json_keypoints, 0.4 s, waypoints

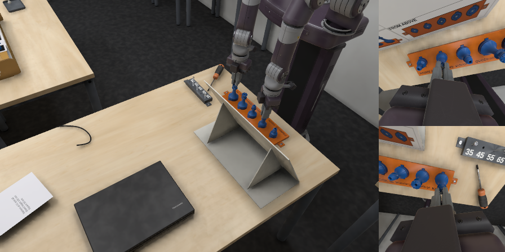R 384 14 109, 0 0 -100, 38 -93 0, 8. L 386 217 79, 0 0 -100, -43 -90 0, 8. Base. Camera 1100 761 942, -36 -56 -75, -85 53 0
{"right": {"points": [384.2, 14.2, 229.2, 378.7, 26.5, 109.2, 389.1, 0.9, 109.3]}, "left": {"points": [386.5, 217.6, 199.0, 380.2, 204.9, 79.0, 392.1, 229.9, 78.9]}, "base": [0.0, 0.0, 0.000]}

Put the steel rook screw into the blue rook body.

{"right": {"points": [384.6, 13.8, 226.1, 380.4, 22.5, 106.1, 388.0, 4.0, 106.2]}, "left": {"points": [386.7, 217.6, 197.9, 381.9, 208.0, 77.9, 390.6, 226.4, 77.8]}, "base": [0.0, 0.3, 0.000]}
